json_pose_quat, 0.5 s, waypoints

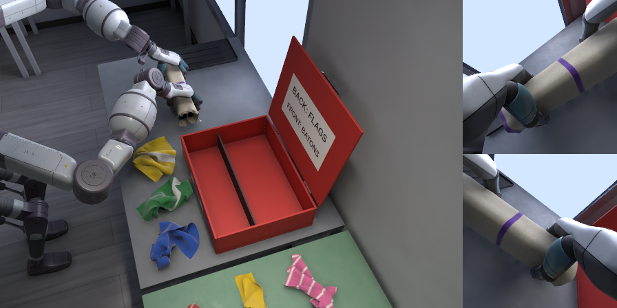R 832 -43 58, 3 1 -100, 100 8 3, 54, tips 22 21 153, 30 97 154, 6 95 154. L 834 160 57, 3 0 -100, -100 7 -3, 56, tips 22 -20 153, 30 -97 154, 6 -96 155. Base. Camera 635 -1239 1254, 20 59 -78, 95 -32 0
{"right": {"position": [0.832, -0.043, 0.058], "rotation": [0.008, 0.679, 0.734, 0.013], "gripper": 0.054, "thumb": [0.022, 0.021, 0.153], "index": [0.030, 0.097, 0.154], "middle": [0.006, 0.095, 0.154]}, "left": {"position": [0.834, 0.160, 0.057], "rotation": [0.012, -0.682, 0.732, -0.008], "gripper": 0.056, "thumb": [0.022, -0.020, 0.153], "index": [0.030, -0.097, 0.154], "middle": [0.006, -0.096, 0.155]}, "base": [0.000, 0.000, 0.000]}

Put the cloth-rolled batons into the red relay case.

{"right": {"position": [0.836, -0.043, 0.094], "rotation": [0.008, 0.677, 0.736, 0.013], "gripper": 0.040, "thumb": [0.023, 0.037, 0.151], "index": [0.030, 0.085, 0.153], "middle": [0.006, 0.091, 0.153]}, "left": {"position": [0.838, 0.160, 0.094], "rotation": [0.012, -0.681, 0.732, -0.009], "gripper": 0.041, "thumb": [0.023, -0.037, 0.151], "index": [0.030, -0.085, 0.153], "middle": [0.006, -0.090, 0.154]}}
